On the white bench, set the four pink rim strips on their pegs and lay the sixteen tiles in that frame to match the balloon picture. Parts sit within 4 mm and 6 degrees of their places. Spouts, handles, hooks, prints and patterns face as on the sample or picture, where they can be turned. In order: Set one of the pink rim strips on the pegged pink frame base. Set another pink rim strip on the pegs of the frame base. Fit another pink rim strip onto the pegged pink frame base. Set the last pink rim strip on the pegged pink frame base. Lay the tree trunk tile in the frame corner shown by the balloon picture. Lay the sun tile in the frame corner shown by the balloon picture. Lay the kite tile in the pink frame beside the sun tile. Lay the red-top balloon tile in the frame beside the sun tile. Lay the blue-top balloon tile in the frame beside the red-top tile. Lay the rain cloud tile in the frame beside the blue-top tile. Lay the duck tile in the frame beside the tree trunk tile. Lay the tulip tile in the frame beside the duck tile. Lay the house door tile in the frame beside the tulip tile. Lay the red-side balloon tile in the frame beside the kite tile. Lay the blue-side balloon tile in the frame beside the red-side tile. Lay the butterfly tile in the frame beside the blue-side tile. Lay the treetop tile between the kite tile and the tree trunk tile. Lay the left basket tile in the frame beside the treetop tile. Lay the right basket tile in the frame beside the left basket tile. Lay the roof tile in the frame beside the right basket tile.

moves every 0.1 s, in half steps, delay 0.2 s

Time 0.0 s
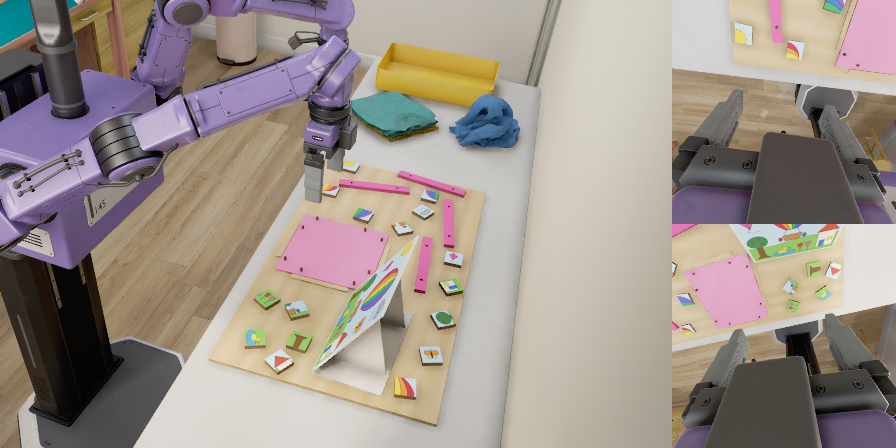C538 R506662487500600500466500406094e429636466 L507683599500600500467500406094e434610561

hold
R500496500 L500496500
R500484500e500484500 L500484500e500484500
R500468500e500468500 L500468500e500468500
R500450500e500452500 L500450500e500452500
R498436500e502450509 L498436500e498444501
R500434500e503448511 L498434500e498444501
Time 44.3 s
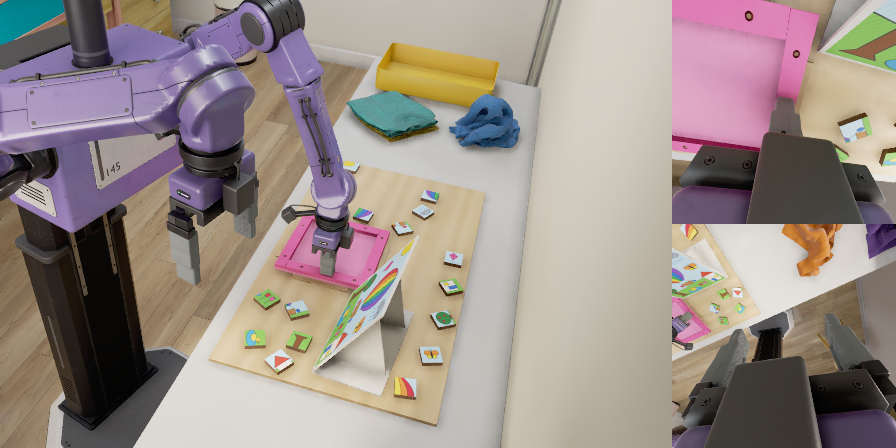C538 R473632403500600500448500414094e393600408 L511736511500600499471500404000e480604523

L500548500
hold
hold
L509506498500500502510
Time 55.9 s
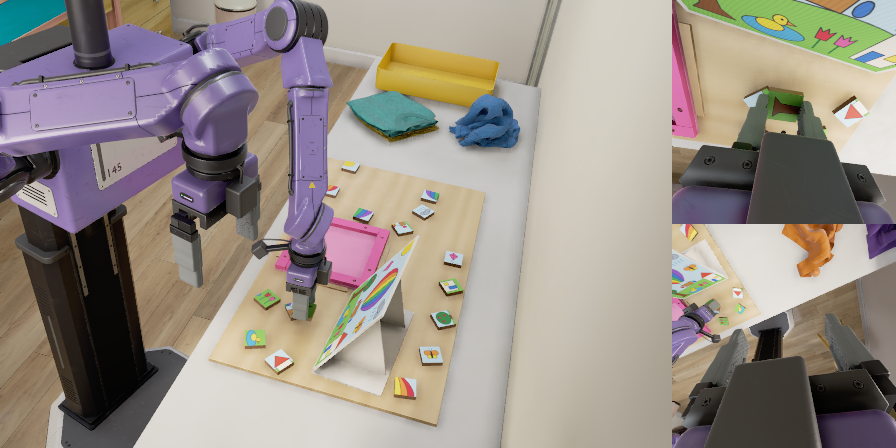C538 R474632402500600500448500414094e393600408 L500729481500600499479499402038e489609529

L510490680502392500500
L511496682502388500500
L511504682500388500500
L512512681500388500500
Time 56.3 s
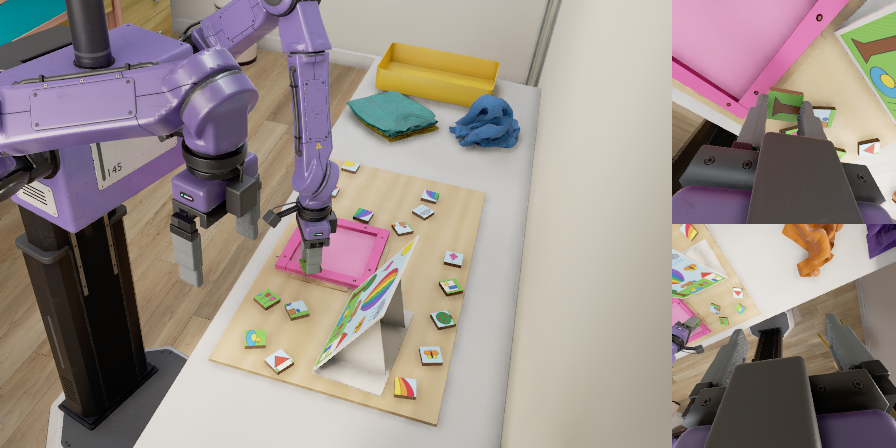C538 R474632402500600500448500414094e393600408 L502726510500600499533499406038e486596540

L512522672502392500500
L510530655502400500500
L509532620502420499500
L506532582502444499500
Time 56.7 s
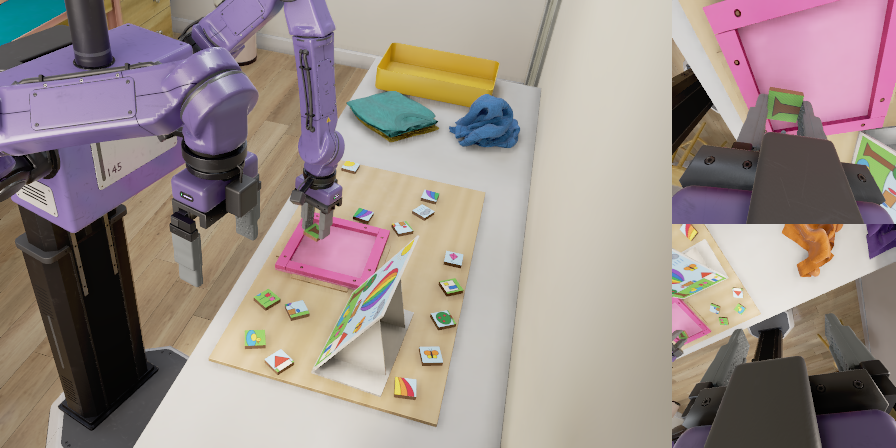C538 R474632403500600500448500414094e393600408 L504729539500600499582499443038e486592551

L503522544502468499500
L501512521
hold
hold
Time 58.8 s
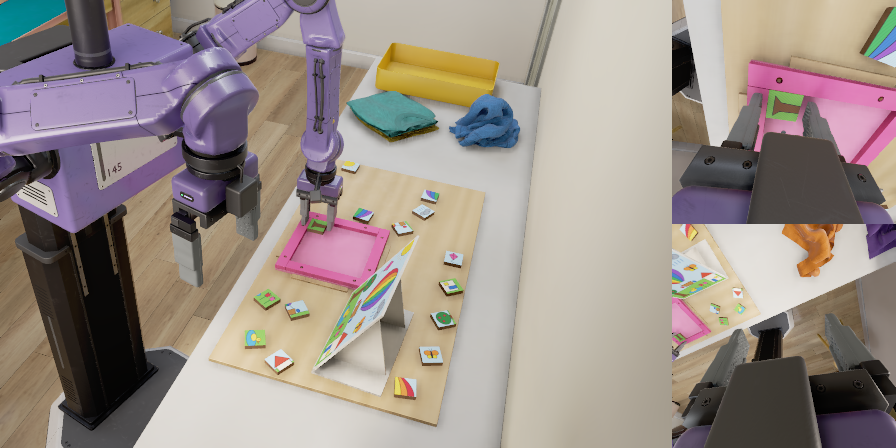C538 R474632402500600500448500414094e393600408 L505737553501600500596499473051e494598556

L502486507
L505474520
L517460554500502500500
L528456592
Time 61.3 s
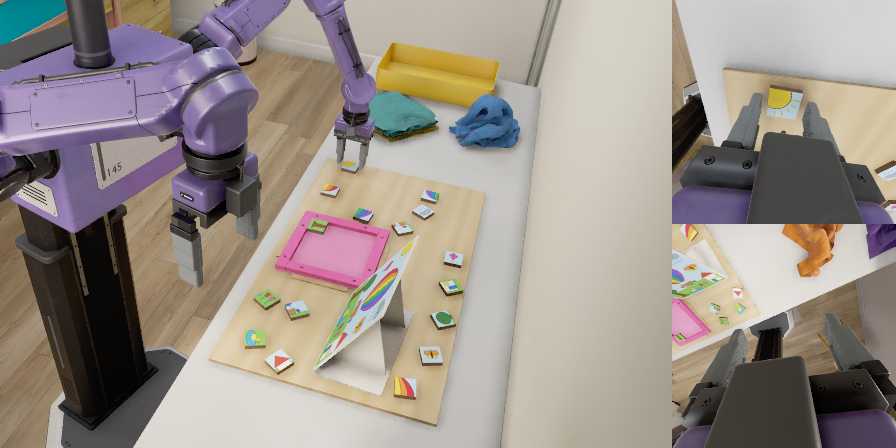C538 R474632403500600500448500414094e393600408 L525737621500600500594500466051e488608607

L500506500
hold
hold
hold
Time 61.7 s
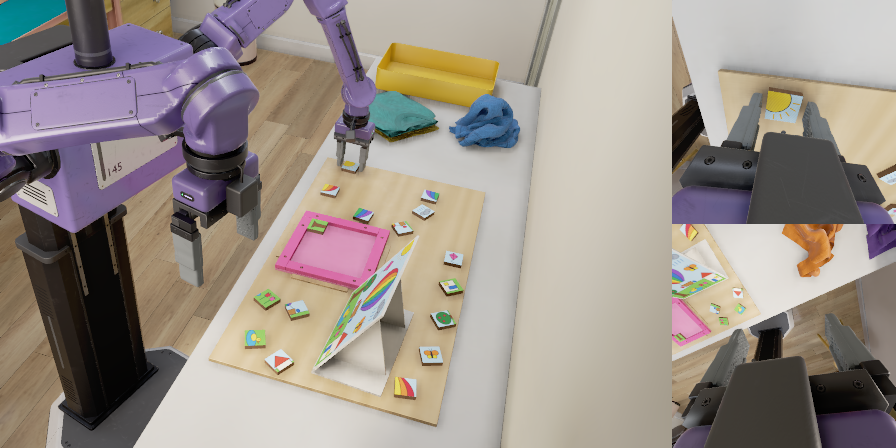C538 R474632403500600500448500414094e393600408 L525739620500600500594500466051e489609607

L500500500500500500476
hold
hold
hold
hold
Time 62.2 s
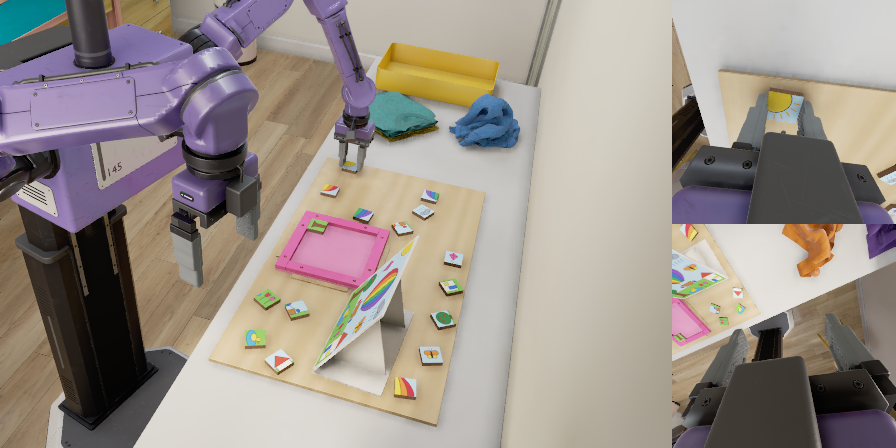C538 R474632403500600500448500414094e393600408 L525739620500600500594500466038e489609607

hold
L499486496
L502472486
L505456458500504500500
L507446425500510500500
L512448388500530500500
L515454361500550502500
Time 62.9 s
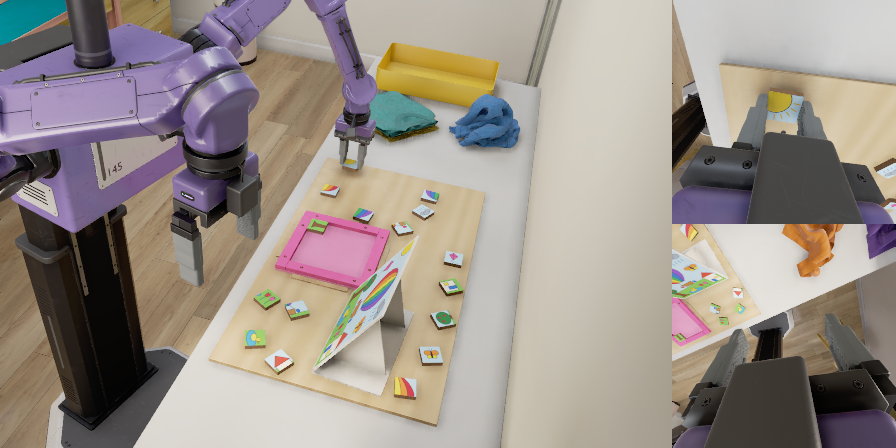C538 R474632403500600500448500414094e393600408 L525735618500600500594500466038e488606605

L517468345500574502500
L518480341500590502500
L518490340500602500500e519492443
L517498337498606500500
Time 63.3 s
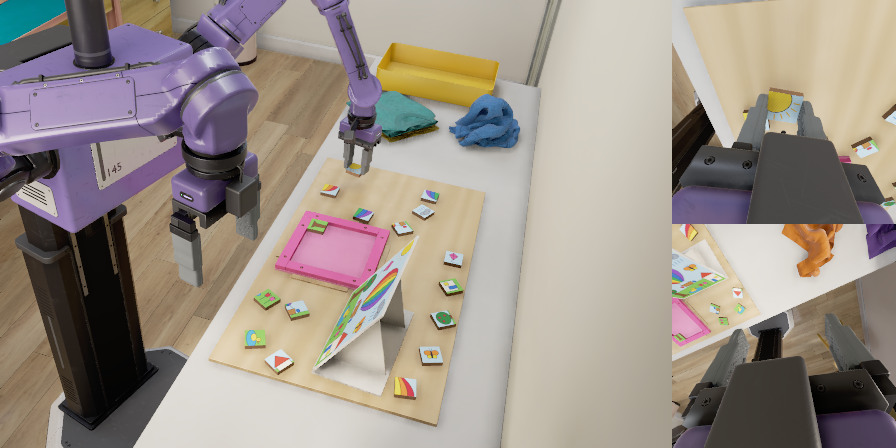C538 R474632402500600500448500414094e393600408 L528727598500600501583500444038e489598593

L519504336498606500500
L518512340498604500500
L518522350498602500500
L515530368498594500500
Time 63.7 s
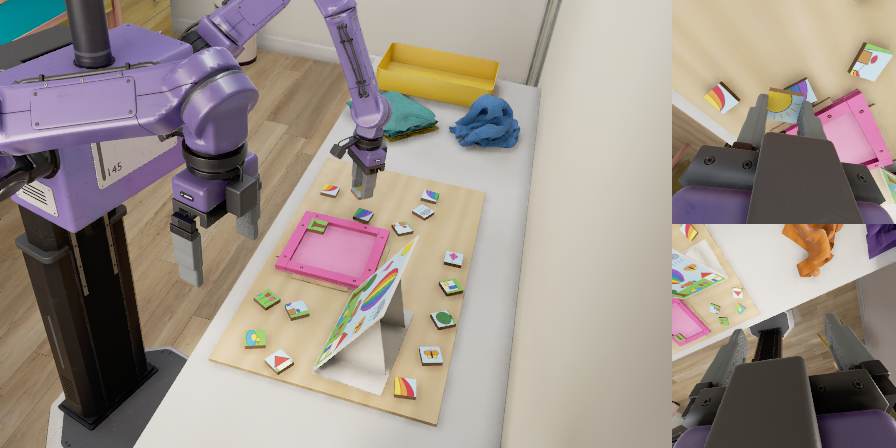C538 R474632403500600500448500414094e393600408 L531727571500600501538501408038e492598583

L511534402498574500500
L508530436498552500500
L504520468498530500500
hold
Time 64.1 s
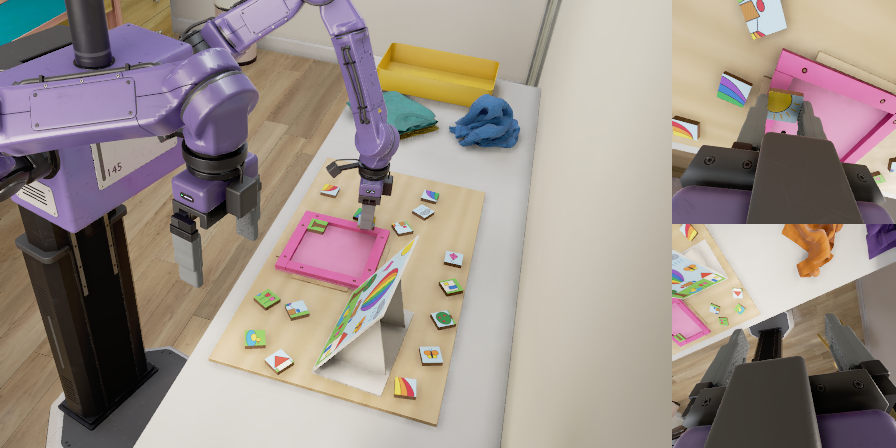C538 R474632402500600500448500414094e393600408 L533731548500600501485501401038e499603574

hold
hold
L500504498
L500508498
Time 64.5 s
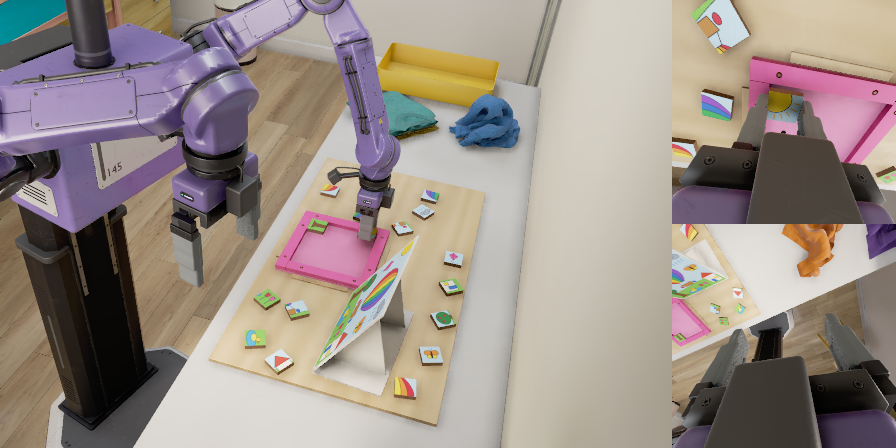C538 R474632403500600500448500414094e393600408 L533733544500600500472500404038e501606572

L500510498
L500510500500502500500
L502512500e505512503
L501512502e507512504
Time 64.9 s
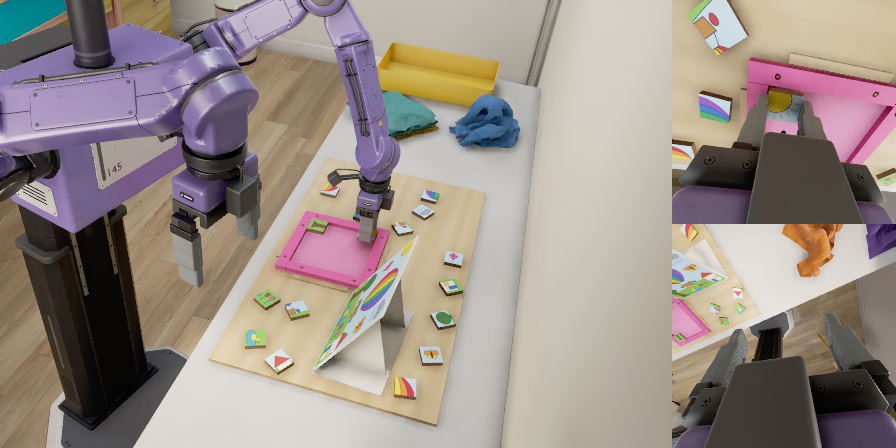C538 R474632402500600500448500414094e393600408 L534735544500600500472500404038e501607571

L501510502e505510503
L501508502
hold
hold
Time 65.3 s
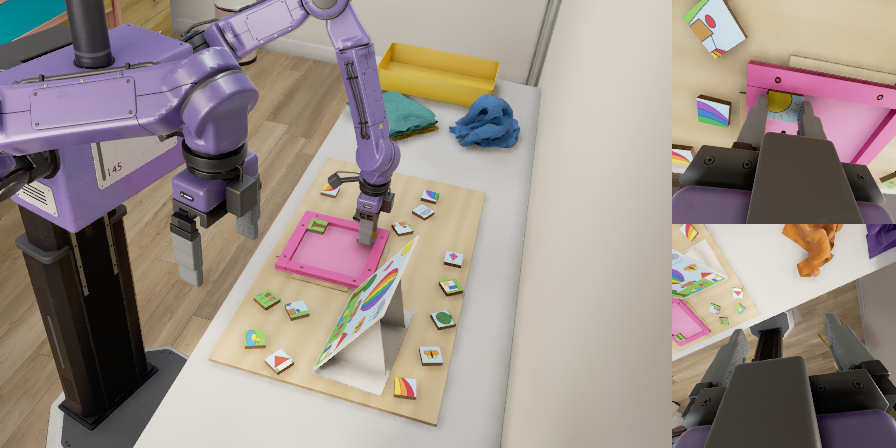C538 R474632403500600500448500414094e393600408 L534736544500600500471500404038e502608572

L500500500
hold
hold
L500500500500500500513
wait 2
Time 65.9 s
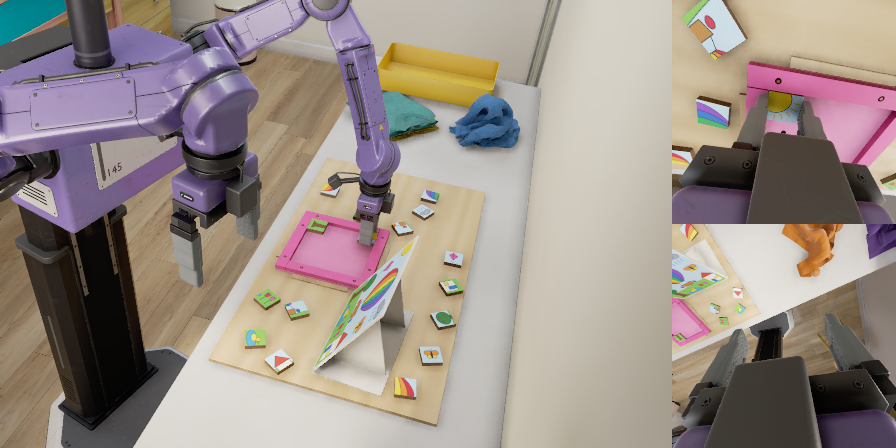C538 R474632403500600500448500414094e393600408 L534737544500600500471500404038e502609572

hold
L502494500
L506482500
L529466493
L560454484500498500500
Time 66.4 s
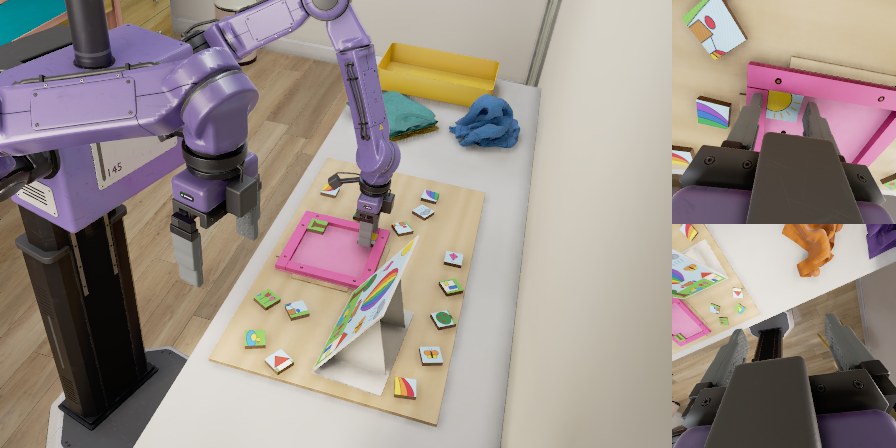C538 R474632403500600500448500414094e393600408 L534737544500600500471500404051e502609572

L597456475
L628466469
L648484463500496500500
L656500462
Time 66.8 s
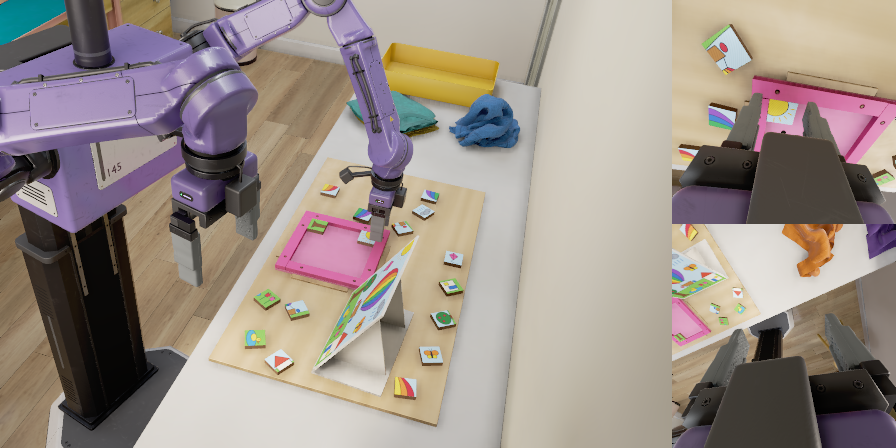C538 R474632403500600500448500414094e393600408 L542730542500600500472500404051e502609574

L652516462500496500500
L637532465
L608540472
L573542480
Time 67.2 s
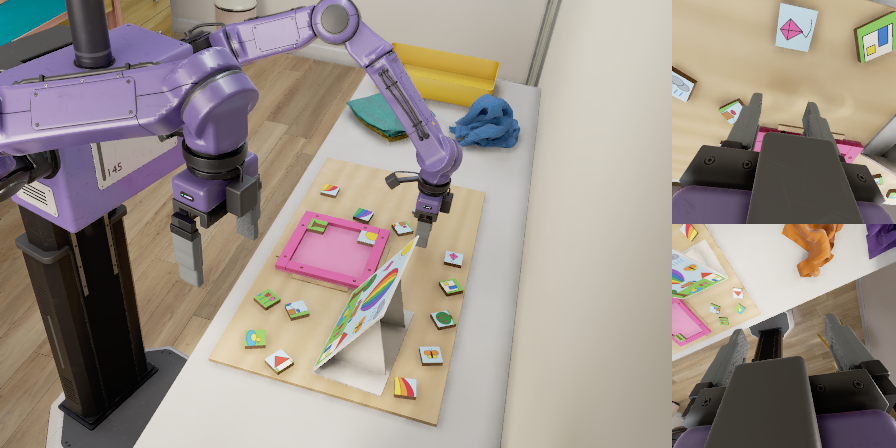C538 R474632403500600500448500414094e393600408 L567729536499600501473500404051e509623568

L540534488
L518520494
hold
hold
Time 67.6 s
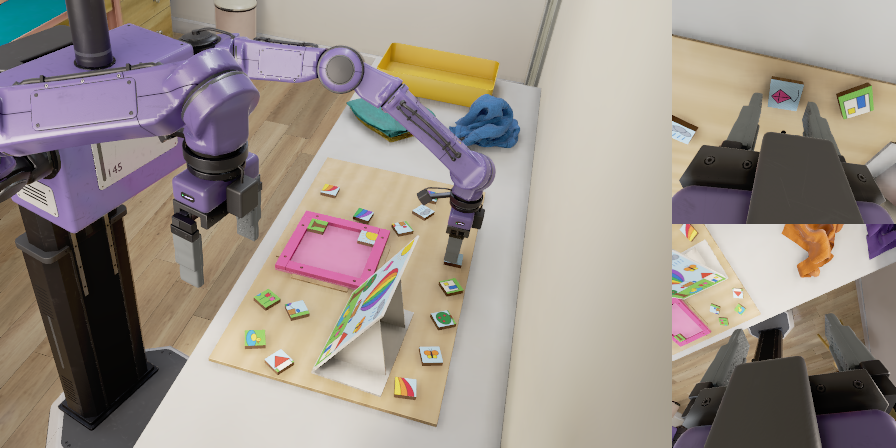C538 R474632402500600500448500414094e393600408 L582735533499600501474500403051e512642559

hold
L500500500500498500500
hold
hold
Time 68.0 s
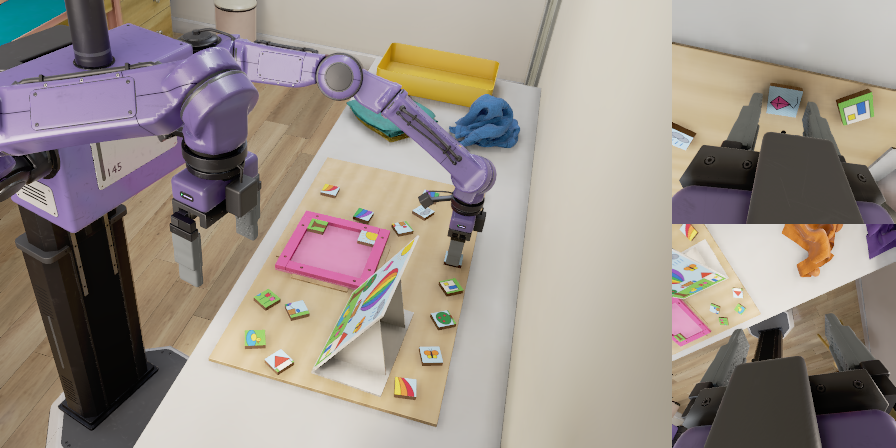C538 R474632403500600500448500414094e393600408 L582736532500600500474500403051e512644558

L500506500
L502512500
L502514500
L502512500
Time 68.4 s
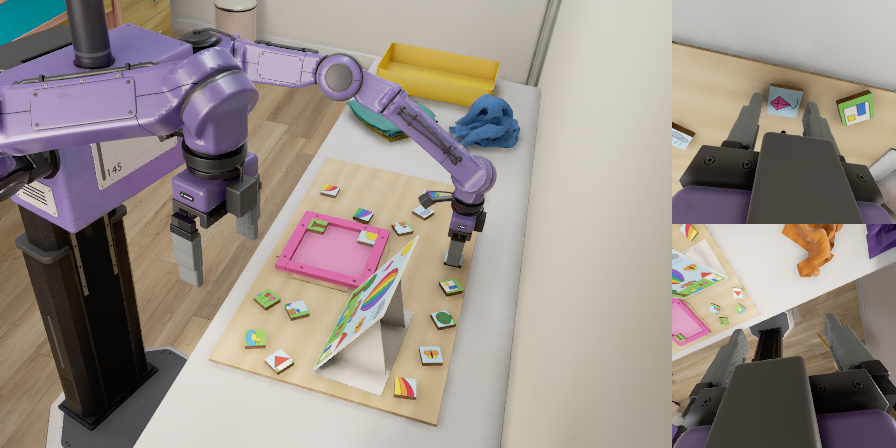C538 R474632403500600500448500414094e393600408 L582737532500600500475500403051e512645558

hold
L500504500
hold
hold
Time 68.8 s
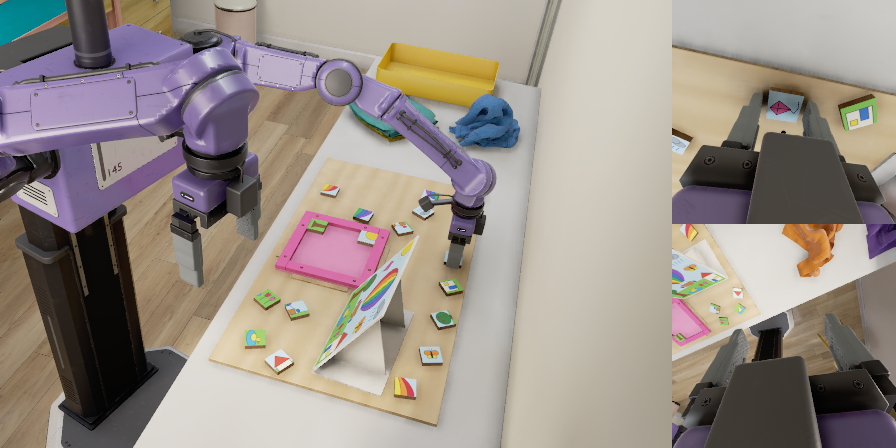C538 R474632403500600500448500414094e393600408 L583739532500600500475500403051e512647557

hold
L500500500500500500476
hold
hold
hold
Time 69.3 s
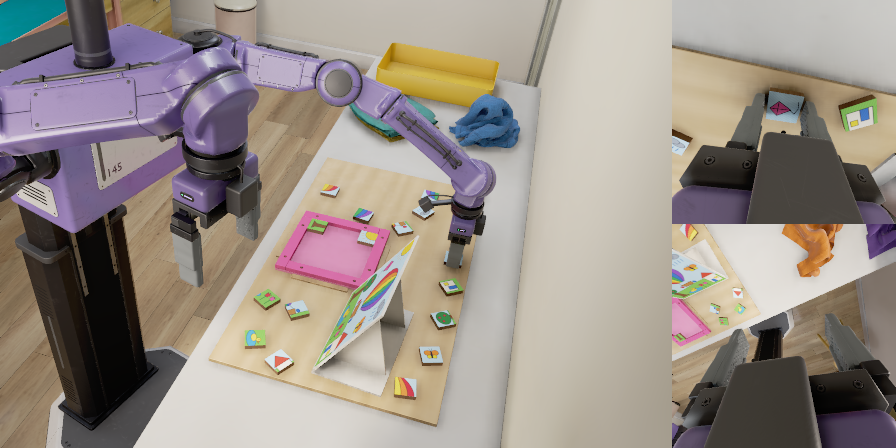C538 R474632402500600500448500414094e393600408 L583739532500600500475500403038e512647557

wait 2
L496484501
L489470503
L465450510500506500500e498410541
L436444517500514500500e491384558
L410446522500536500500e483378576
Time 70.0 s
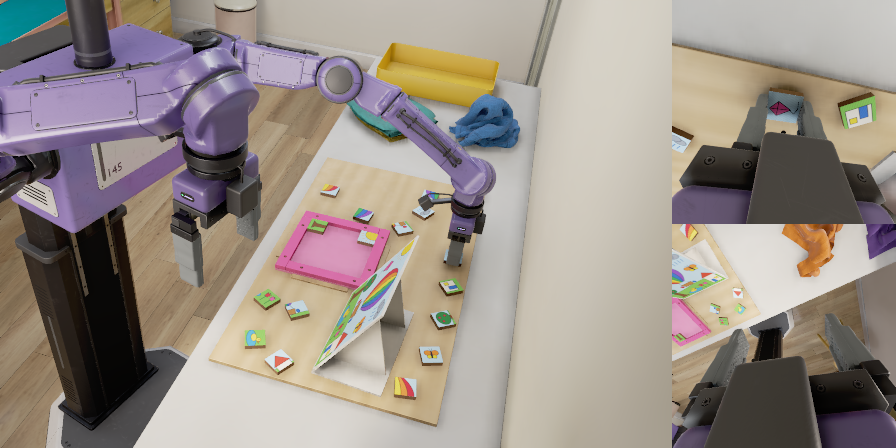C538 R474632402500600500448500414094e393600408 L582737532500600500475500403038e512644558

L392456526500558502500
L383470528500582502500
L381482528501598502500
L381492528501606502500
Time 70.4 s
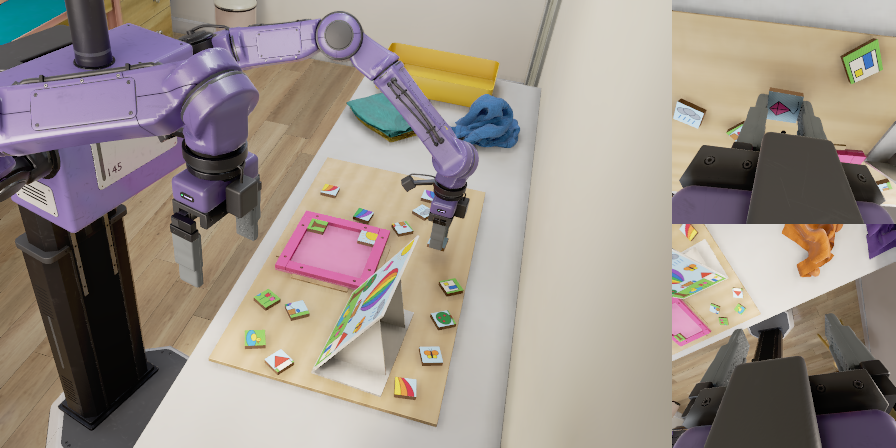C538 R474632402500600500448500414094e393600408 L570729536501600500460500409038e510625569

L381498528501610502500e467464582
L381504529500610502500e469478583
L381510528500610502500e469490581
L385522529500606500500e474500570
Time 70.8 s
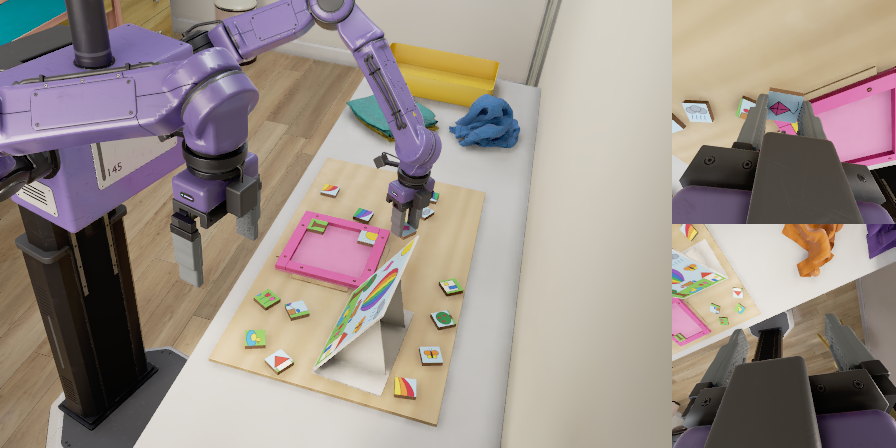C538 R474632402500600500448500414094e393600408 L551726540500600500417501445038e504615582

L393530524500598500500e479508557
L415534519500578500500e488512538
L441532514502556500500e496514522
L467522508e499510510
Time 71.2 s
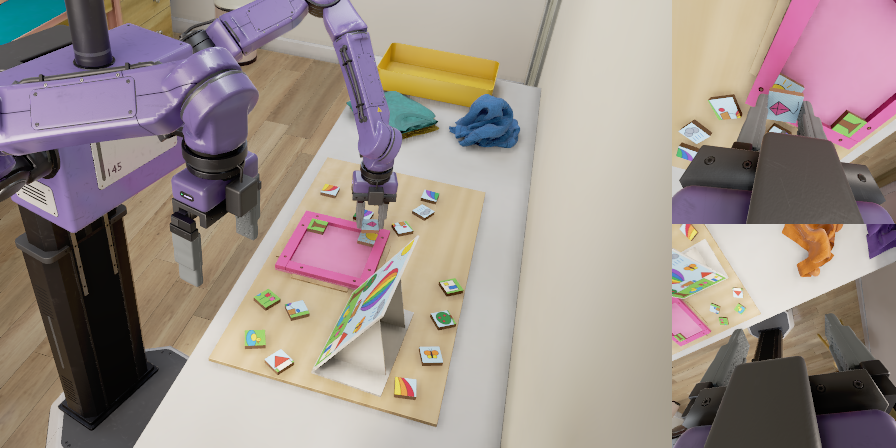C538 R474632403500600500448500414094e393600408 L532729545501600500400501503038e500614594

Le501506504
L496504501500504500500
hold
hold
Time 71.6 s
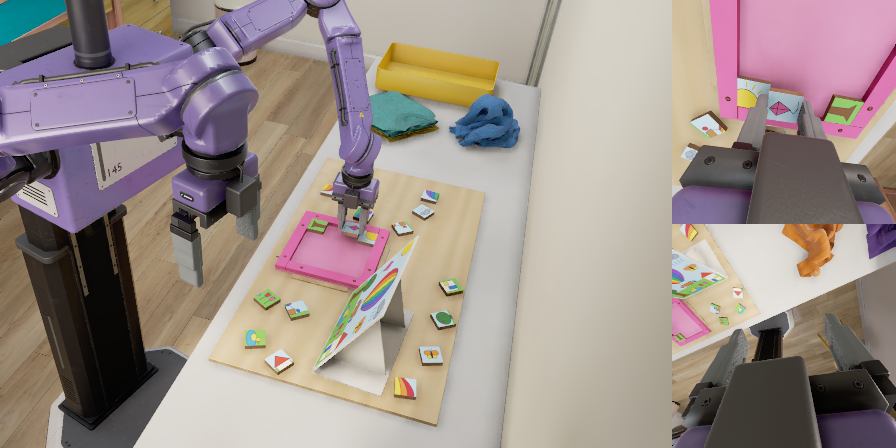C538 R474632403500600500448500414094e393600408 L524733547501600500404500527038e499616597

hold
L500502500
L500506500
L500510500
L500512500
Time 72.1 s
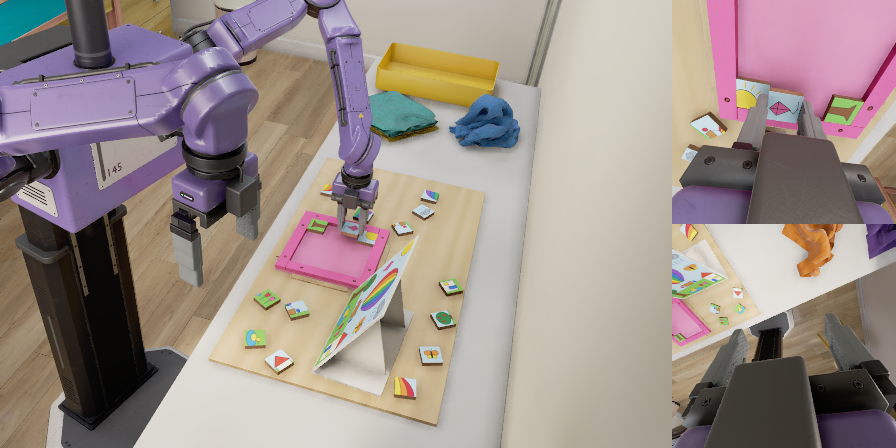C538 R474632403500600500448500414094e393600408 L524733547501600500404501528038e499616597

L500512502
L501512502
L501510502
hold
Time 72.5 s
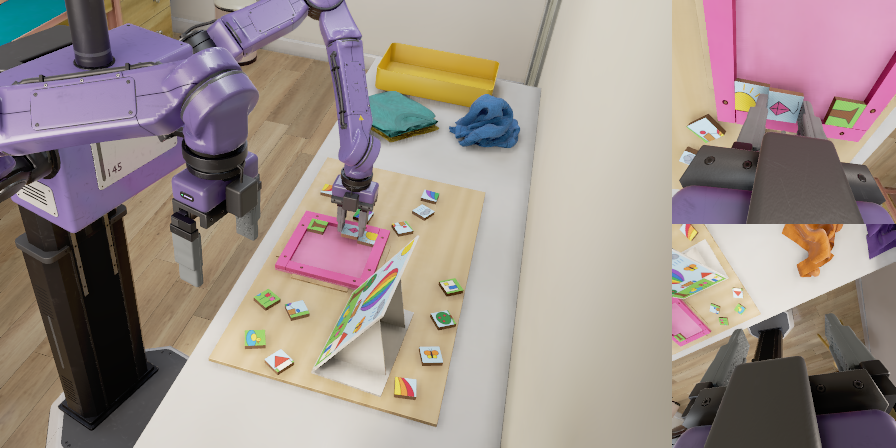C538 R474632403500600500448500414094e393600408 L524735547501600500404500527038e500617596

L502502500
hold
hold
L500500500500500500513
hold
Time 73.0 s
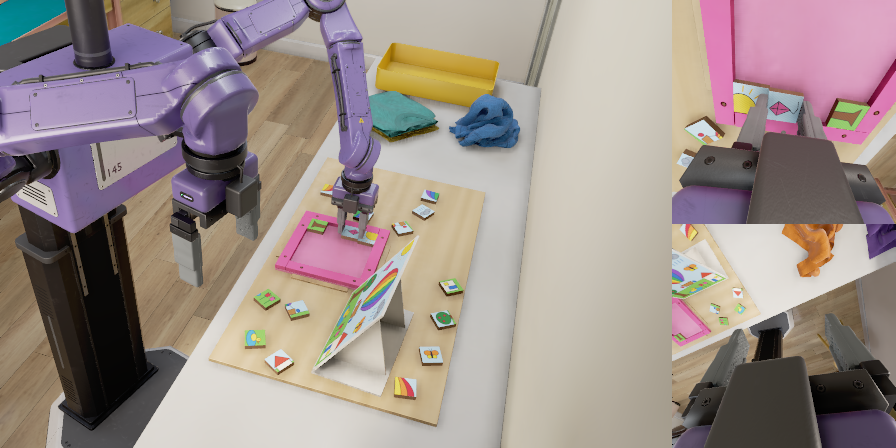C538 R474632402500600500448500414094e393600408 L524737547501600500404500528038e500618596

hold
L500500500
L500498500
L499488504
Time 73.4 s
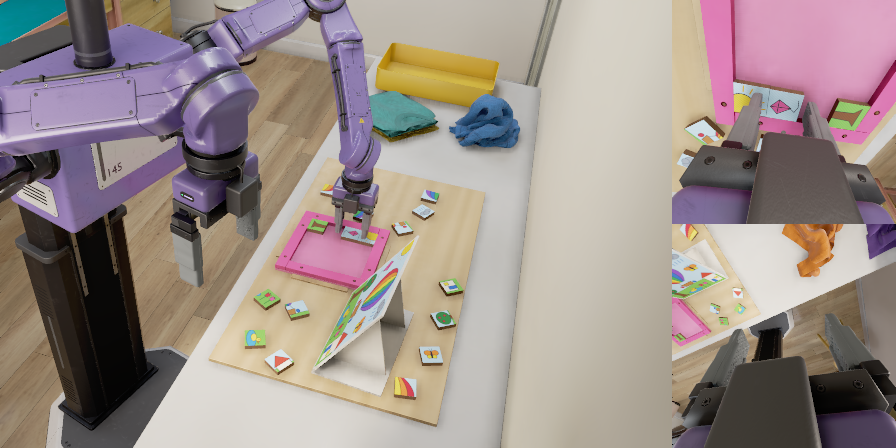C538 R474632403500600500448500414094e393600408 L524737547500600500404500528051e500618596

L497476514
L490462541
L480454571
L467462603e427464576
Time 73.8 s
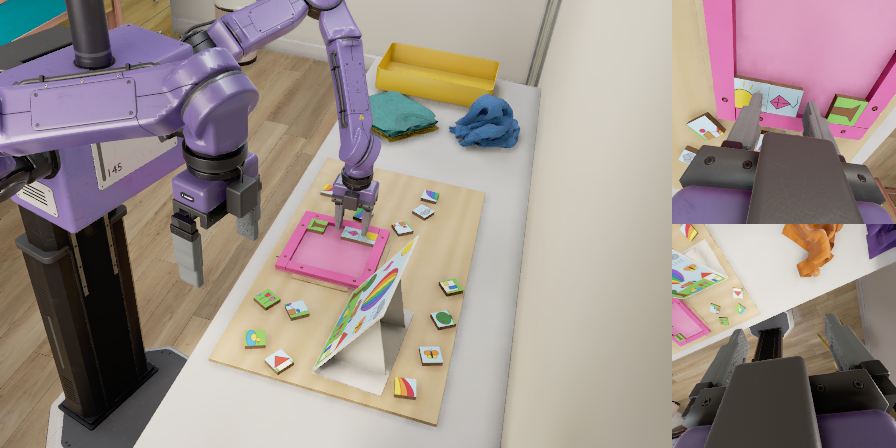C538 R474632402500600500448500414094e393600408 L524734548501600500404500528051e499617597

L458476625500502502500e424440547
L454494641e436424508
L457508646e454426480
L461524637e479448470
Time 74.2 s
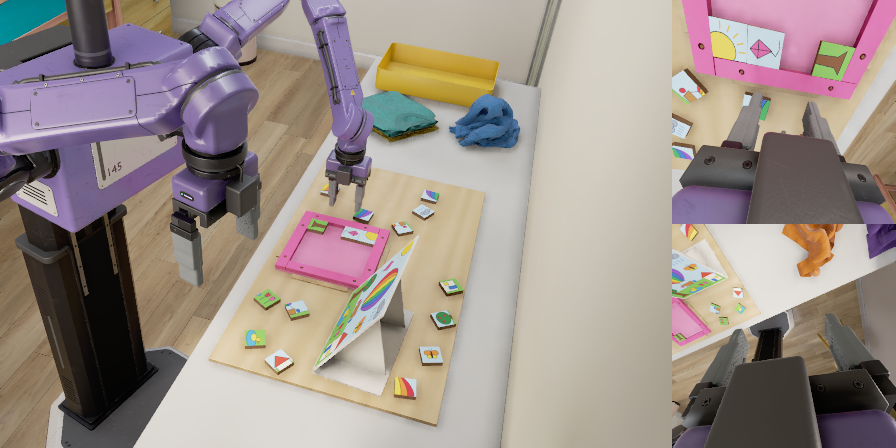C538 R474632403500600500448500414094e393600408 L519729565500600499404501528051e489611608

L468536618e502474469
L476538587e517494473
L486534556e522504477
L495522530e519506482
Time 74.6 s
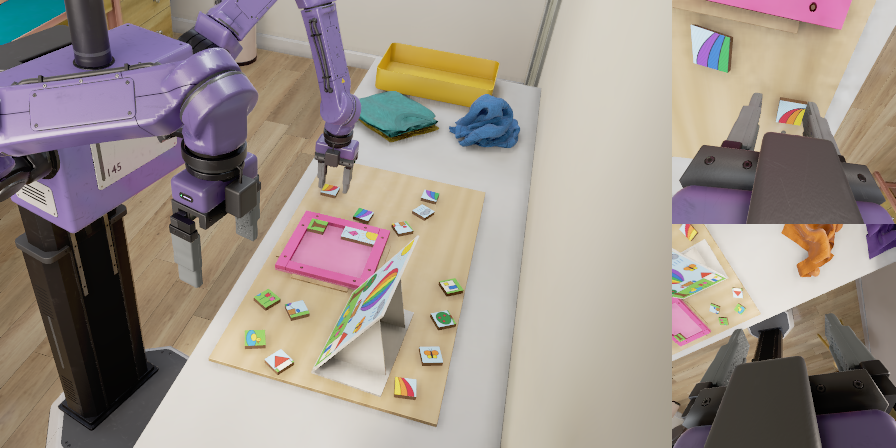C538 R474632402500600500448500414094e393600408 L513733586500600499404500528051e483601605

hold
hold
hold
hold
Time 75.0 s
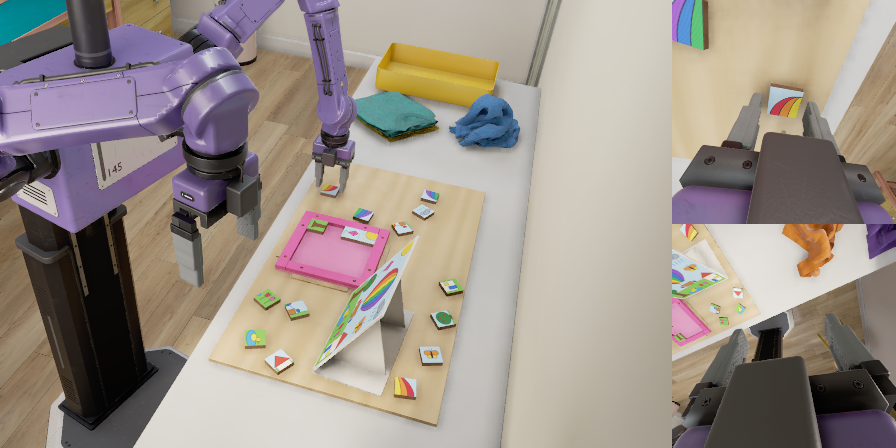C538 R474632403500600500448500414094e393600408 L512736592500600500404500528051e486602602

hold
L500506500
L498512500
L498514500
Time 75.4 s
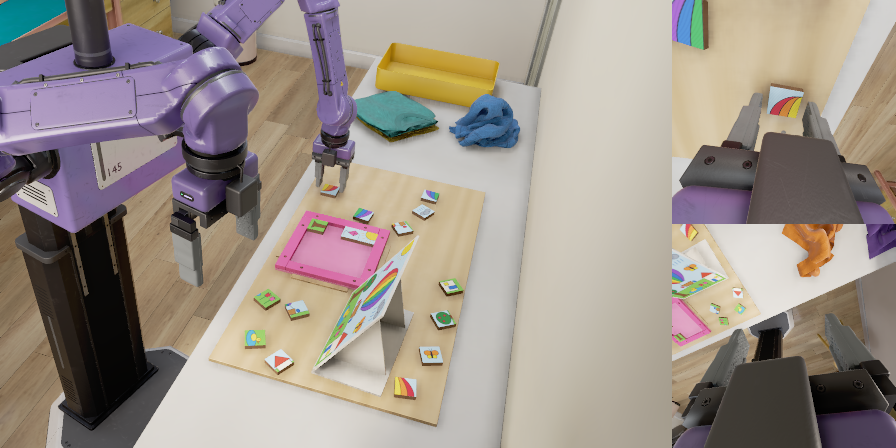C538 R474632403500600500448500414094e393600408 L512736592500600500404500528051e487602602

L498512500
hold
hold
hold
